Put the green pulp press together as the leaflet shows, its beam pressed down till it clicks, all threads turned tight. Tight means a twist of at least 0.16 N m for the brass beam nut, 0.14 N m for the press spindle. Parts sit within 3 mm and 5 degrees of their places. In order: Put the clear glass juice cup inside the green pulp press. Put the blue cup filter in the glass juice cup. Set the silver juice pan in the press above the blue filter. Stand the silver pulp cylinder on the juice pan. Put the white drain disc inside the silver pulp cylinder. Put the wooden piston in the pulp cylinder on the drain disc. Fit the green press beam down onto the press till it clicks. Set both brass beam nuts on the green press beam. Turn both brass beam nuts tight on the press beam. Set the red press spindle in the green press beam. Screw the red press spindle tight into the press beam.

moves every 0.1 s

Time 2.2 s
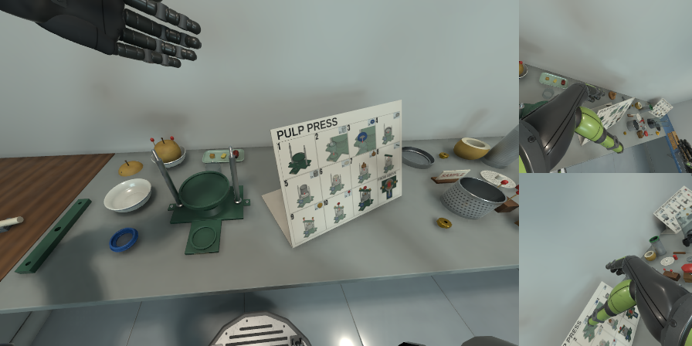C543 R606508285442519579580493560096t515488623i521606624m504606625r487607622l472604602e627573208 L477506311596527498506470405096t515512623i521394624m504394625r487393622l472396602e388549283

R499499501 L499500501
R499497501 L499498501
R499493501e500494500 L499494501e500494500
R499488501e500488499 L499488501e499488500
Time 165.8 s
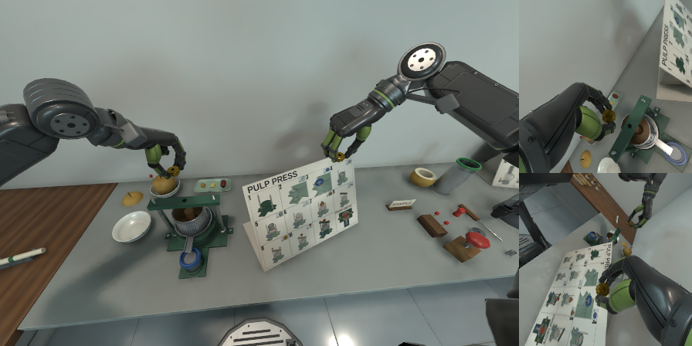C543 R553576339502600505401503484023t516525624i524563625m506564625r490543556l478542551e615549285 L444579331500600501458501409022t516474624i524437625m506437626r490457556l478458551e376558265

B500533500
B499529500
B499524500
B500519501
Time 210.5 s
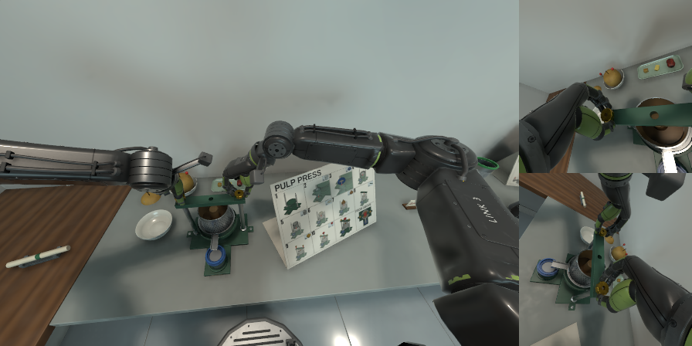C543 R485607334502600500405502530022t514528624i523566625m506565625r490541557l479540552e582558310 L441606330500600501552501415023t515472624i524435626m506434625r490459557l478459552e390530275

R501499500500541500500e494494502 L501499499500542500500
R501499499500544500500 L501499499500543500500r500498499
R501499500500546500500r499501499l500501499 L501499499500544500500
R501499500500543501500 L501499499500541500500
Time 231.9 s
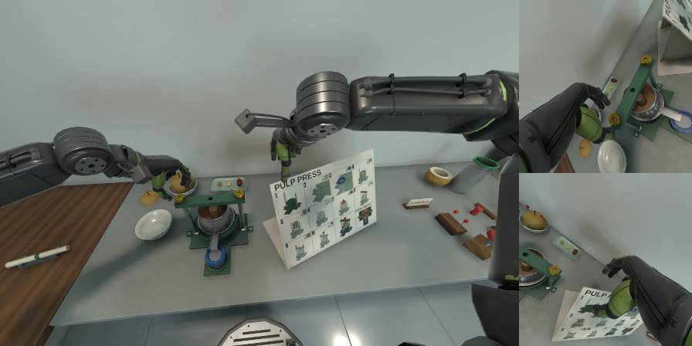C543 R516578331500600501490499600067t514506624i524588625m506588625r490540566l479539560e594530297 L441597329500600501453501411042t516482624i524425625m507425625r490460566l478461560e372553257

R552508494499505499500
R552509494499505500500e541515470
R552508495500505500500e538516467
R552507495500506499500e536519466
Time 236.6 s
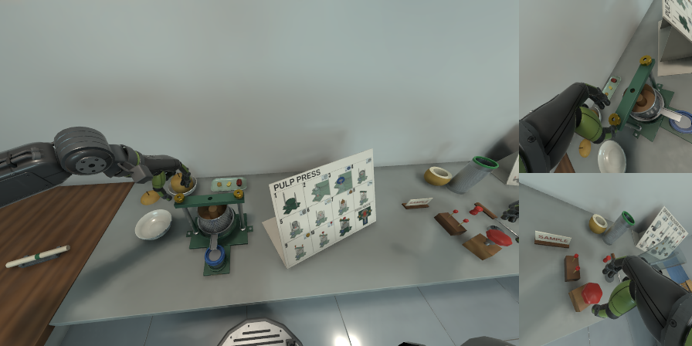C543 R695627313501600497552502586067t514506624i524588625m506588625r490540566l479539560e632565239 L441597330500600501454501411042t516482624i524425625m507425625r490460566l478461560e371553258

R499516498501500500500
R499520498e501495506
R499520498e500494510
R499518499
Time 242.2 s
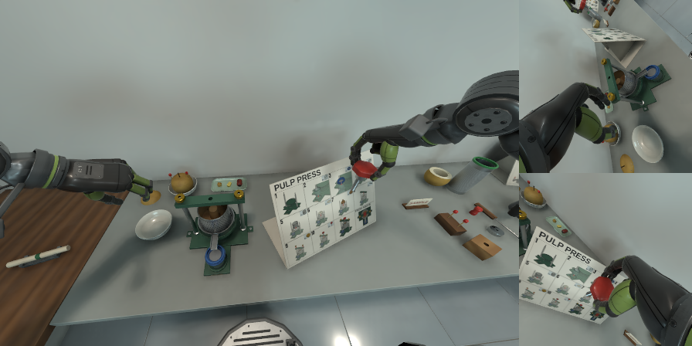C543 R564577330500600500467500594045t516516624i523575625m506575625r490543556l478542551e629554261 L422588315489594532406500467042t516482624i524425625m507425625r490460566l478461560e365557232

R452480504500491500500
R451481504500491501500
R452481504501490501500
R452481504501490500500
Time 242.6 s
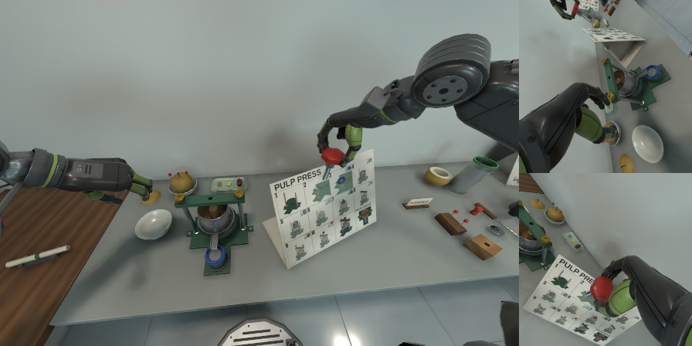C543 R545570332500600500455500590045t515516624i523575625m506575625r490543556l478542551e619546279 L422588315489594532406500467042t516482624i524425625m507425625r490460566l478461560e365557232

R452480504500491500500
R452482504500491501500
R452484504501491501500e466483527
R451488505501491500500e464484525
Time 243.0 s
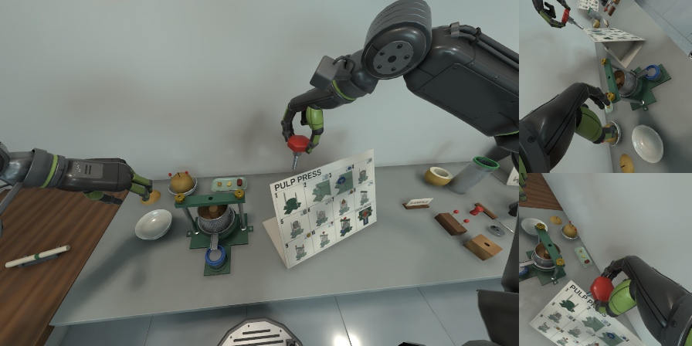C543 R521561335500600501441500581045t515516624i523575625m506575625r490543556l478542551e604539293 L422588315489594532406500467042t516482624i524425625m507425625r490460566l478461560e366557231

R452498504500491500500e464491524
R455511504500491501500
R468526503501494501500
R482537501501497501500
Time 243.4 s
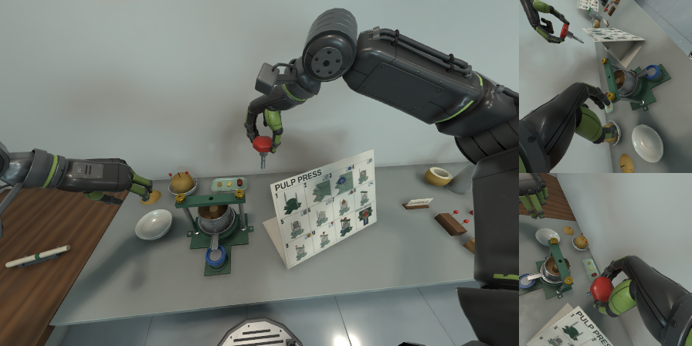C543 R503564337500600501432500574045t515516624i523575625m506575625r490543556l478542551e591539303 L422588315489594532406500467042t516482624i524425625m507425625r490460566l478461560e366557231

R494534499500498501500
R501524499t500518497i500491499m501492498
R502512499
R501503499
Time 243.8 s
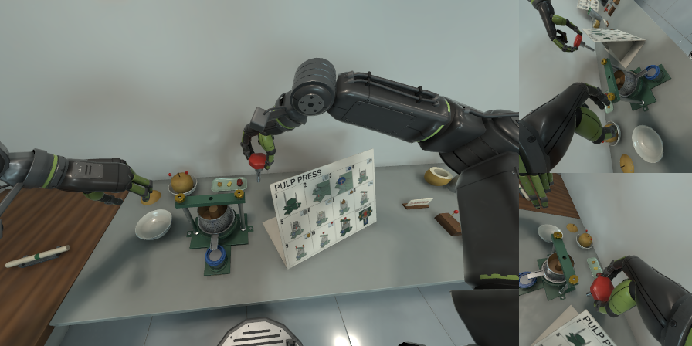C543 R500578337499600501431499572045t515516624i524575625m507576625r490543556l478542551e591545304 L422588314489594532406500467042t516482624i524425625m507425625r490460566l478461560e365557231

hold
hold
L501499499500500501500
hold
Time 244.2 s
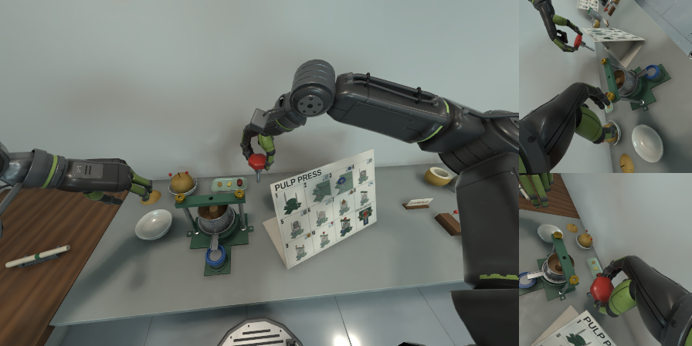C543 R500578337500600501431499572045t515516624i524575625m507576625r490543556l478542551e591545304 L422588314489594532406500467042t516482624i524425625m507425625r490460566l478461560e366557231

R503499499
R504499499
R504499498
hold
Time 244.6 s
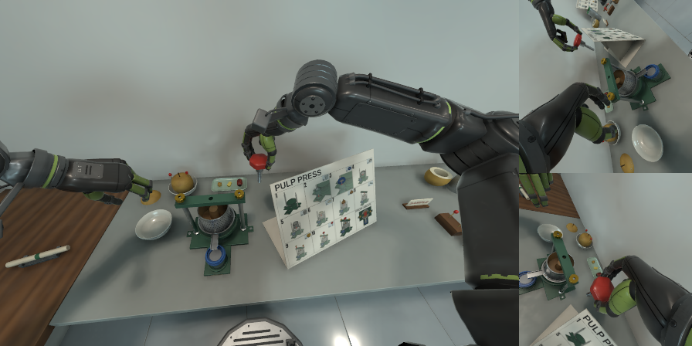C543 R500578337500600501431499572045t515516624i524575625m507576625r490543556l478542551e592545304 L422588314488594532406499467042t516482624i524425625m507425625r490460566l478461560e366557231

hold
hold
Rt502518497 B500503500
B499512500
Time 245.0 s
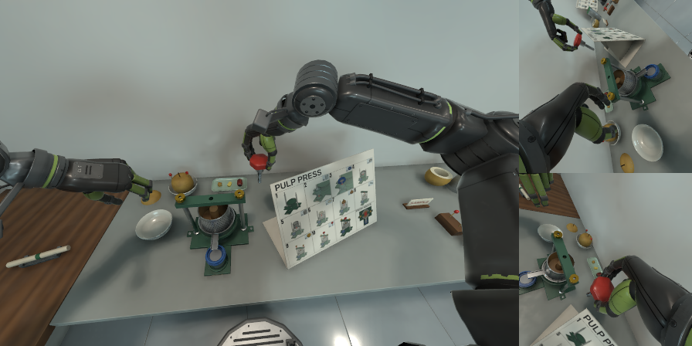C543 R500578337499600501431499572045t515516624i524575625m507576625r490543556l478542551e591545304 L422588314488594532406499467042t516482624i524425625m507425625r490460566l478461560e365557231

B499524501
B498536501
B497545502
B497549502
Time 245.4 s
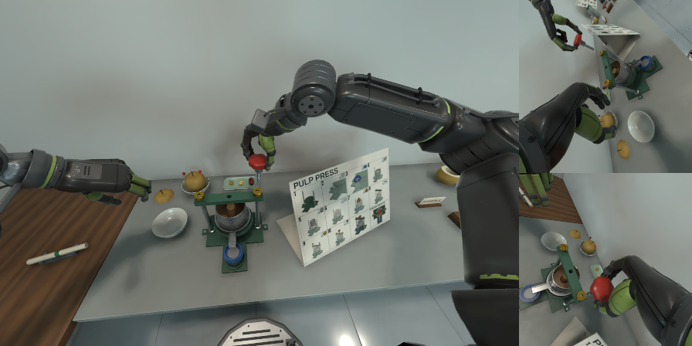C543 R500578337499600501431499572045t515516624i524575625m507576625r490543556l478542551e593545304 L421588314488594532406499467042t516482624i524425625m507425625r490460566l478461560e368557231

B497548502
B498542501
B498532501
L507497500 B499520500
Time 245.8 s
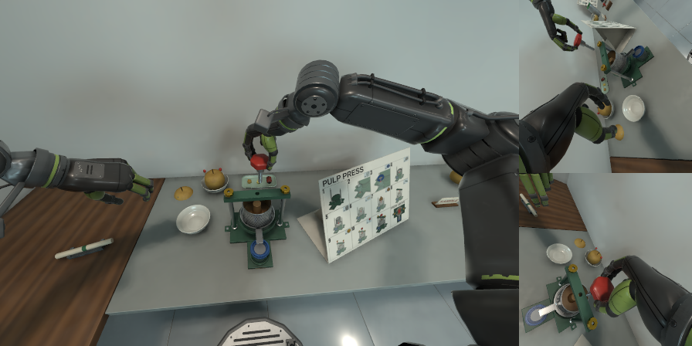C543 R502578337500600501431500572045t515516624i524575625m507576625r490543556l478542551e596545304 L423588315489594532406500467042t516482624i524425625m507425625r490460566l478461560e369557232

hold
hold
hold
hold
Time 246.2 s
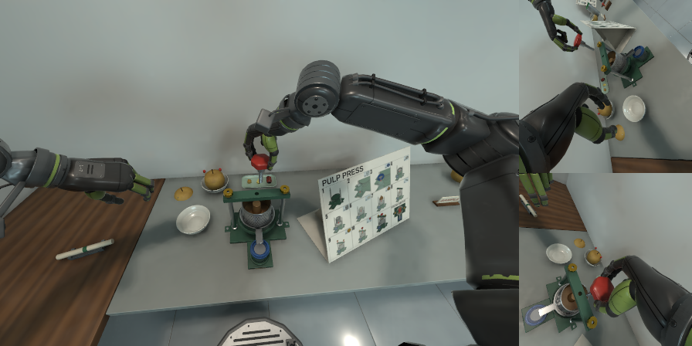C543 R501578337499600500431499572045t515516624i524575625m507576625r490543556l478542551e592545303 L422588314488594532406499467042t516482624i524425625m507425625r490460566l478461560e365557232

Rt503519497m499492498
hold
hold
hold
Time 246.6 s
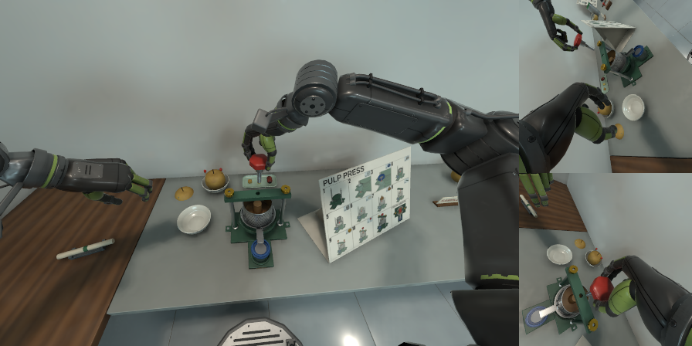C543 R501578337500600501431499572045t516516624i524575625m506576625r490543556l478542551e592545304 L422588314488594532406500467042t516482624i524425625m507425625r490460566l478461560e366557231

hold
hold
R500499499500496500500
R499499499500491500500t500518497i499490498
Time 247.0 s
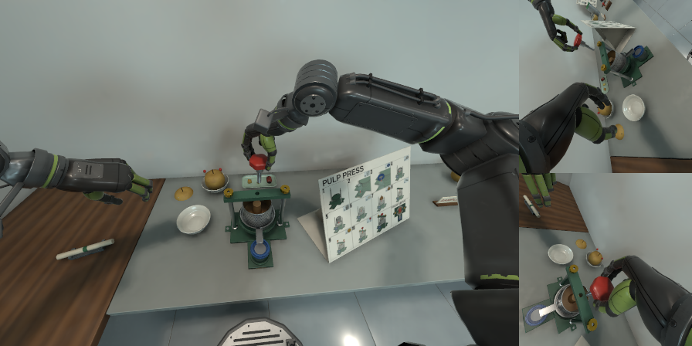C543 R500578337500600500428500569045t516516624i524575625m506576625r490543556l478542551e592545304 L422588314488594532406499467042t516482624i524425625m507425625r490460566l478461560e366557231

R499499499500486500500 L500499499
R500499499500483500500
R500501499500482500500
R500503499500482500500
